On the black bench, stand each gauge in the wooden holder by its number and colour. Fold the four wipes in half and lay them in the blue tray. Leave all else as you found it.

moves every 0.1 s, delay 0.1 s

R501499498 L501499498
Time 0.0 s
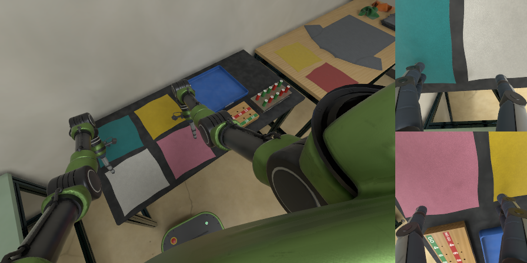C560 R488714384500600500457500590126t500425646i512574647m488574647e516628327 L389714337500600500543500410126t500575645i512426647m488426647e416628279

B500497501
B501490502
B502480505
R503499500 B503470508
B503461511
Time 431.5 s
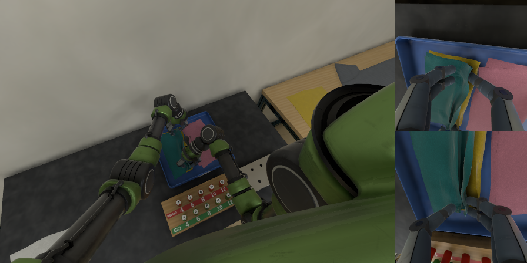C560 R488705325482598492589520541025t500478645i512520646m488521646e548654257 L472705371482598492589520541025t500522645i512480646m488479646e454627285

R509499503501500497500 L509499503501500497500
R509499504502500497500t500501500 L509499503501500497500
R509499503502500497500 L509498503501500497500
R509498503502500497500 L509497502502500497500
R508496502501500497500 L508495503502500497500
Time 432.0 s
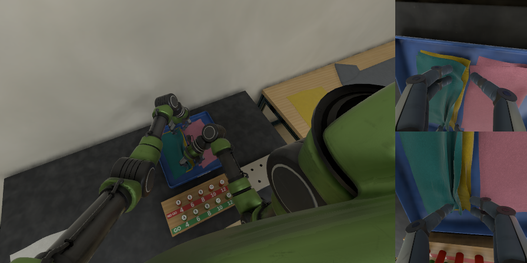C560 R492705327486599494590515541032t500475646i512524647m488524647e548654257 L476705373486599493590515541032t500526645i512476646m488476646e455626286

R508493502502500496500 L508493503502500496500
R507491503502500495500t500496500i500504500m500503500 L507492502502500496500t500504500i500495500m500495500
R506489502502500495500t500493500i500507500m500506500 L506489501502500495500t500506500i500493500m500493500
R504486501502500495500i500506500 L504486500503500495500
R501483499502500495500 L501482499503500495500i500497500m500497500
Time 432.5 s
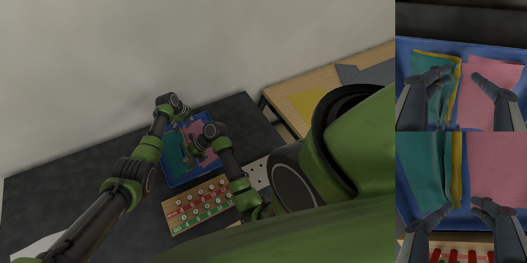C560 R495702329492600496591509541038t500472646i512527647m488527647e548654258 L480703375491600496590509542039t500529645i512473647m488472647e455626286

R498479498503500495500 L498479498502500495500
R496477497502500495500 L496477497502500495500
R496477498502500496500 L496477497502500496500
R497483498 L497484497
L499491498
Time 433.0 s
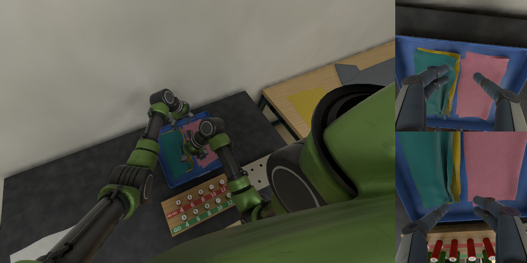C560 R495694329499600500591501541045t500468646i512530647m488530647e548654259 L479694375499600500591501542045t500531645i512470647m488470647e453631282

L500497499500500499500
hold
hold
R496503500t500505500i500496500m500496500
R491505500t500513500i500488500m500488500
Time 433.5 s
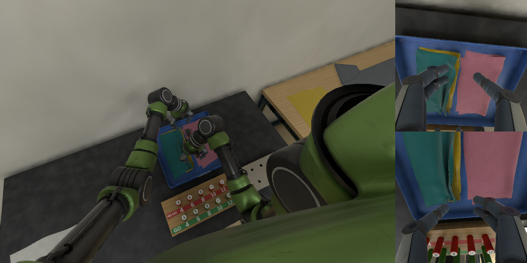C560 R495692328500600500591500542045t500468646i512530647m488530647e548654259 L479692375500600500591500542045t500531645i512470647m488470647e452631281

R488508501500501499500t500513500i500488500m500488500 L499499498
R487508501t500511500i500488500m500488500
R488508500t500509497i500493498m500494498
R488508500501501500500t500503500i500497500m500497500
R488508500t500507497i500495498m500495498
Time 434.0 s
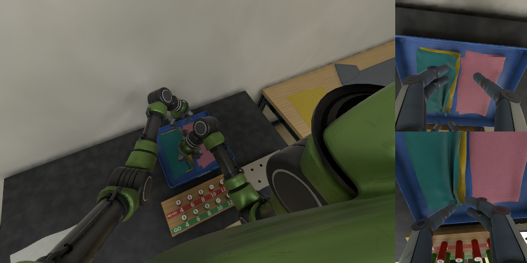C560 R491695329501600500591500541015t500484645i512516647m488516646e547654261 L479692375500600500591500542045t500531645i512470647m488470647e452631281

R488508501501501501500t500514494i500489496m500489496
R488507501500501501500t500501500i500499500m500499500
R488508501t500494503i500503502m500503502
R488508500500501500500
R489509501
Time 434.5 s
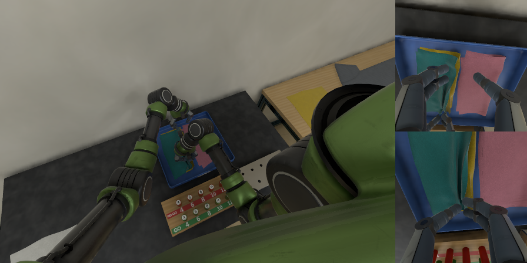C560 R486699330500600500592500540005t500489644i512512645m488512645e546655263 L479692375500600500591500542045t500531645i512470647m488470647e452631281

R491509500
R494510500
R497511499
R499512499
R500512499
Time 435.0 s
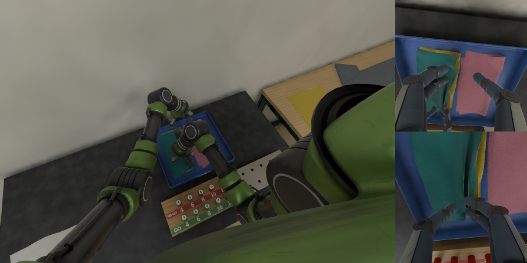C560 R482703330500600500592500539012t500485646i512514647m488514647e546655265 L479692375500600500591500542045t500531645i512470647m488470647e452631281

R500510499
R500508499
R500506499
hold
hold
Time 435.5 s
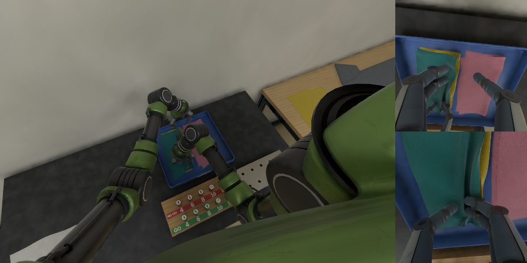C560 R482708331500600500592500539012t500485646i512514647m488514647e546655265 L479692375500600500591500542045t500531645i512470647m488470647e452631281

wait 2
R501500499t500497500i500503500m500503500
R502500500t500496500i500504500m500504500
R503499500t500495500i500505500m500505500
R503499500
R503499500t500495500i500505500m500507500
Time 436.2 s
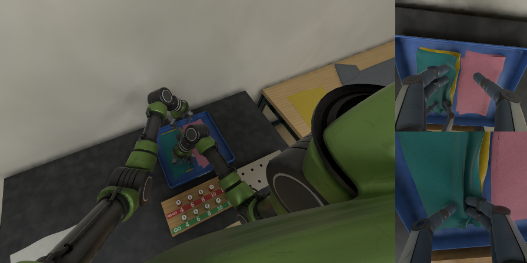C560 R483708331500600500592500539019t500481646i512518647m488517646e546655265 L479692375500600500591500542045t500531645i512470647m488470647e452631281

R503499501m500504500
R503499501t500495500i500505500m500505500
R503499501
R503499501t500495500i500505500m500505500
R503499500
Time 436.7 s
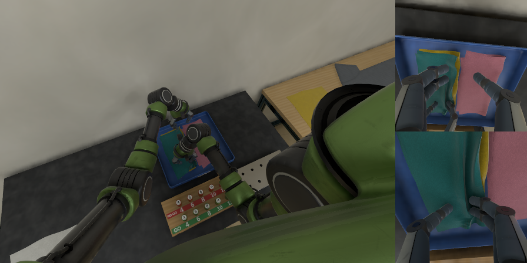C560 R484708331500600500592500539031t500475646i512524647m488524646e546655264 L479692375500600500591500542045t500531645i512470647m488470647e452631281

R503499500t500494500i500506500m500506500
R503499500t500496500
hold
hold
hold
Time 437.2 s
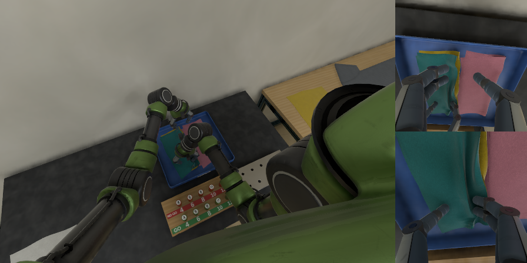C560 R486708332500600500592500539044t500469646i512530647m488530647e546655264 L479692375500600500591500542045t500531645i512470647m488470647e452631281

R500497499t500496500i500504500m500504500 L497499498t500504500i500496500m500496500
R500494499 L495498497
R499489499m500503500 L491497496t500503500i500497500m500497500
R499486499 L488496495
R499485498 L486496494
R498484498 L485496493
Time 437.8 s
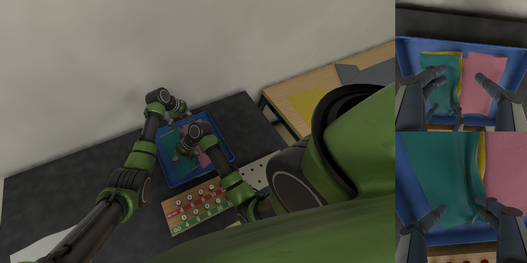C560 R486705332500600500592500539051t500465646i512534647m488534646e546655264 L477691374500600500591500542051t500535645i512466646m488466647e451632280

R497482496 L484495493
R495480493 L481494493
R492478489500499500500 L478494492
R489477485 L475494491
R487475483500498500500 L474494491
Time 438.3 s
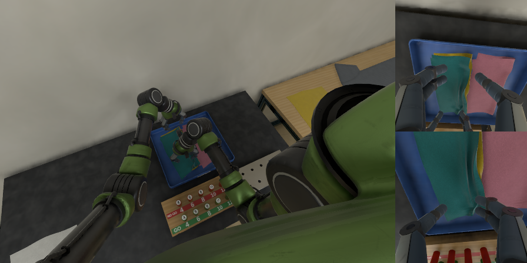C560 R484697330500600500592500539052t500465646i512534647m488534646e546655264 L470690371500600500591500542052t500535645i512466646m488466647e448635277

R487476482 L474493492
R489479484500498500500 L478494493
R492484488 L483496495
R495490493 L490497496
hold
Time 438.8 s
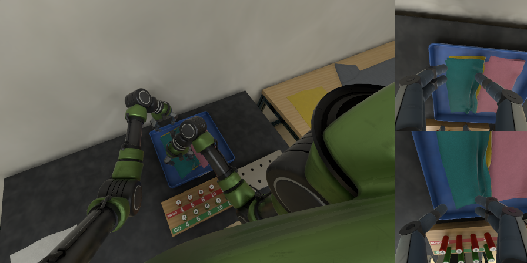C560 R480688324500600501591500541052t500465646i512534647m488534646e546655265 L460687369500600500591499542052t500535645i512466646m488466647e444637275

hold
L500499499
hold
hold
B498503500
B495510500
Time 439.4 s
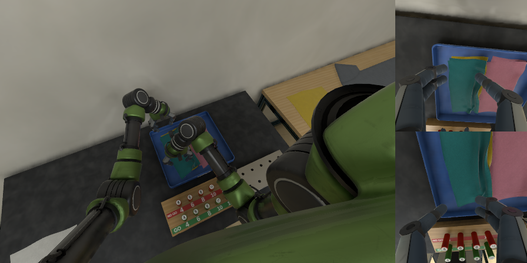C560 R479687324500600500591500542052t500465646i512534647m488534646e546655265 L458687368500600500591500542052t500535645i512466646m488466647e444637274

B490518500
B486525499
B483532499
B480538499
B476544500
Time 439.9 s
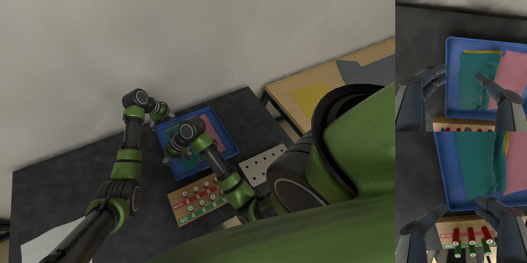C560 R478687323500600500591500542052t500465646i512534647m488534646e547655266 L458687368500600500591500542052t500535645i512466646m488466647e444637275

R500500499 B473549500
B470555499
B468558499
B467562499
B466564500
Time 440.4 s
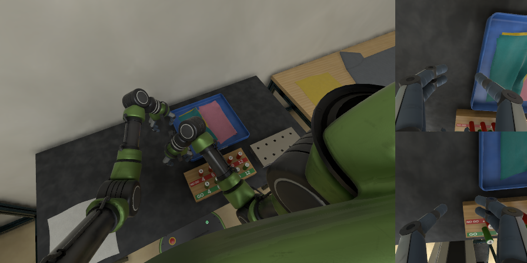C560 R479687323500600500591500542052t500465646i512534647m488534646e548655267 L458687368500600500591500542052t500535645i512466646m488466647e445637277

B464566499
B464566499
R500499499 B464566499
B465565499
B466563499
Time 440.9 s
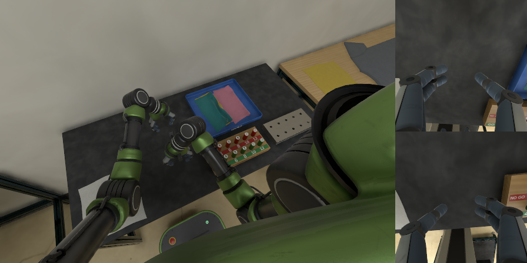C560 R479687323500600500591500542052t500465646i512534647m488534646e549655268 L458687368500600500591500542052t500535645i512466646m488466647e446637278

B467560499
B469557500
B471553500
B474548499
B477542499
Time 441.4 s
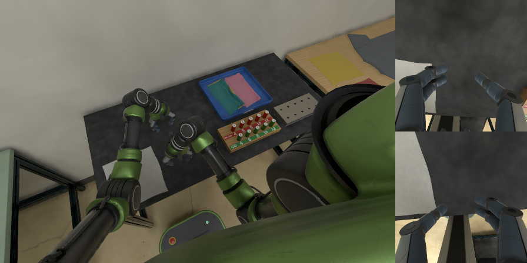C560 R479687324500600501591500542052t500465646i512534647m488534646e548655268 L459687369500600500591500542052t500535645i512466646m488466647e446637277

B481536499
B484529500
B488522500
B492515500
hold
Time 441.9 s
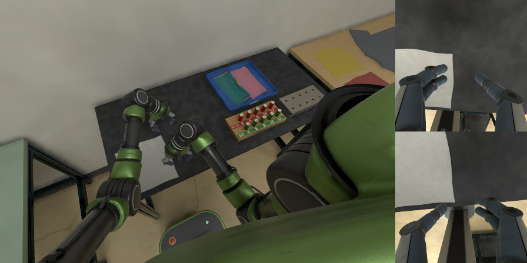C560 R479687324500600501591500542052t500465646i512534647m488534646e547655267 L459687369500600500591499542052t500535645i512466646m488466647e445637276

hold
hold
hold
hold
hold
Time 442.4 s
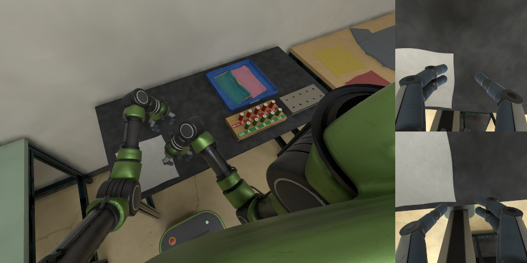C560 R479687323500600500591500542052t500465646i512534647m488534646e546655264 L458687368500600500591500542052t500535645i512466646m488466647e443637274

hold
hold
hold
hold
R493503495 L493503496
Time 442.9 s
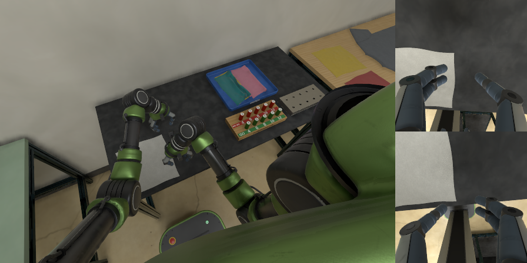C560 R479687324500600500591500542052t500465646i512534647m488534646e546655265 L458687368500600500591500542052t500535645i512466646m488466647e444637274

R485508490 L484507491
R473514483500499499500 L471514485500499501500
R465519480 L461519481
R459521477 L455522478499499501500
R458522477500499500500 L455523478
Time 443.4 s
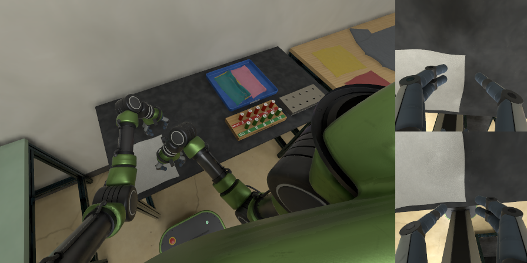C560 R470692318501600500591499542052t500465646i512534647m488534646e545655266 L448692364499600500590500543052t500535645i512466646m488466647e441640271

R461521478 L459521480499499501500
R466519481 L465519482
R472518484 L470517485
R475516487 L475516487
R479516489 L478516489
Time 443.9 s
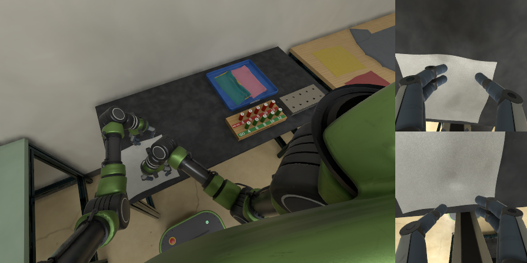C560 R455701310502600500590498543052t500465646i512534647m488534646e541655270 L432701356499600499590501543052t500535645i512466646m488466647e436643265

R482515490 L482515490
R488515493 L488515493
R494514496 L494514496
R498512498 L498512498
R500509499 L500509499
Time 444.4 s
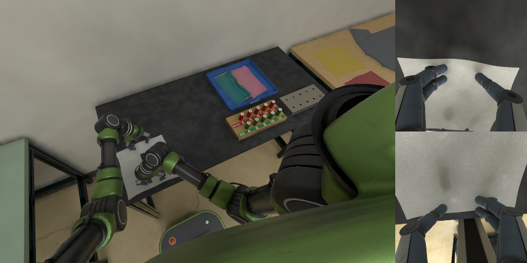C560 R449708308501600500590499543052t500465646i512534647m488534646e539654271 L426708353499600499590501543052t500535645i512466646m488466647e434643263

R501506499 L500505499
R501504499 L500503500
hold
hold
hold
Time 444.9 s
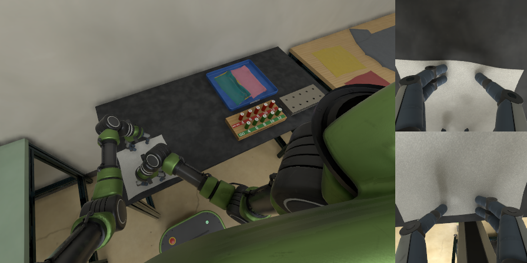C560 R448710308501600500590499543051t500465646i512534647m488534646e538654271 L426710354499600499590501543051t500535645i512466646m488466647e433643264

Rt500504500i500497500m500497500 Lt500497500i500503500m500503500
Rt500511498i500491499m500492499 L500501499t500489498i500509499m500509499
Rt500518495i500486497m500486497 Lt500482495i500514497m500514497
Rt500518495i500486497m500486497 Lt500482495i500514497m500514497
Rt500509498i500491499m500491499 Lt500490499i500509499m500508499
Rt500487504i500509502m500509502 Lt500513504i500491502m500490502
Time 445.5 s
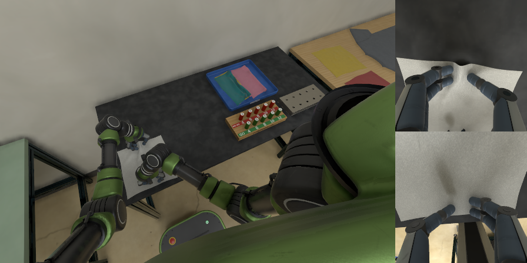C560 R448710307501600500590499543021t500482641i512521644m488521644e539654271 L426710353499600499590502543021t500518641i512479644m488480644e433643263

Rt500487504i500509502m500509502 Lt500513505i500491503m500490503
Ri500509502m500509502 Lt500511503i500491502m500492502
Rt500494501i500505501m500505501 Lt500507501i500495501
Rt500494502i500502501m500502501 L501501500t500507501i500496501
Rt500501500i500499500m500499500 Lt500502501i500501500m500502500
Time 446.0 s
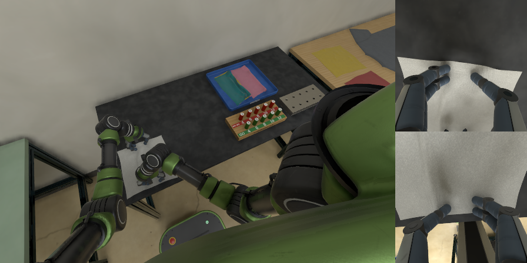C560 R448710308501600500590499543039t500472645i512528646m488528646e538654271 L426710354499600499590502543038t500527645i512471647m488472647e433643264

Rt500508498i500493499m500493499 Lt500497500i500503499m500503499
Rt500515495i500487497m500488497 Lt500491498i500507498m500507498
Rt500516495i500487497m500487497 Lt500486496i500511497m500510497
Rt500493502i500503501m500503501 Lt500502501i500500501m500499501
Ri500508502
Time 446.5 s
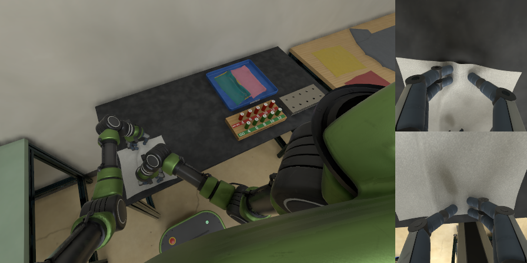C560 R448710307501600500590499543014t500486641i512517644m488518644e538654271 L426710354499600499590502543022t500518643i512479645m488479645e433643263

Rt500491504i500506502m500506502 Lt500507503i500497502m500497502
Rt500497502i500503502m500503502 Lt500505502
Rt500501500i500499500m500499500 Lt500504502
Rt500506498i500494499m500494499 Lt500505502
Rt500512496i500490497m500490497 Lt500501501i500503500m500503500
Rt500517494i500485496m500485496 Lt500494499i500506499m500506499
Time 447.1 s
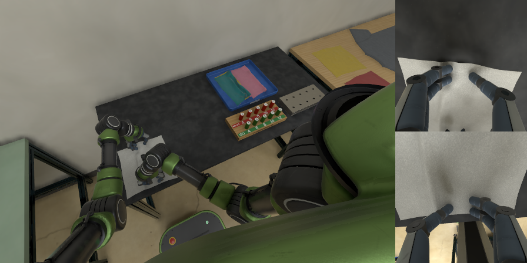C560 R448710308501600500590499543028t500478644i512522646m488522646e538654271 L426710354499600499590501543030t500523645i512476647m488476647e433643264

Rt500515495i500487496m500487496 Lt500487496i500511497m500511497
Rt500491504i500507503m500507503 Lt500485494i500511496m500512496
Ri500511504m500511504 Lt500491497i500507498m500507498
Lt500500501i500501501m500501501
Rt500493502i500506502m500506502 Lt500504503i500498502m500497502
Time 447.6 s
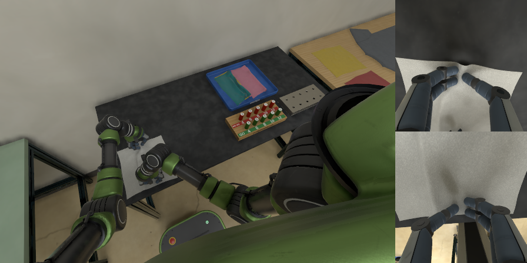C560 R448710307501600500590499543014t500484643i512515645m488516645e538654271 L426710353499600499590502543004t500509641i512488643m488488644e433643263

Rt500495502i500505501m500504501 Lt500504503
R500500499t500495501m500504501 Lt500503502i500498501
Rt500496501i500504501m500504501 Lm500499501
R500499500t500495501i500504501m500505501 L500499499
R501496500t500496501m500505501 L500496499t500504501i500498501m500499501
